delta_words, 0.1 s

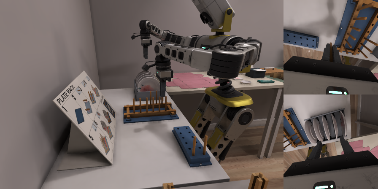R 22 165 1210, 0 100 0, -10 0 100, 58. L 92 278 744, 1 100 -1, -10 1 99, 8. Base. Camera 447, -1 35 94, 100 3 0

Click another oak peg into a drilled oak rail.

R right 0 tipaway 0 L left 26 away 51 tipaway 0 close 8 B500500500
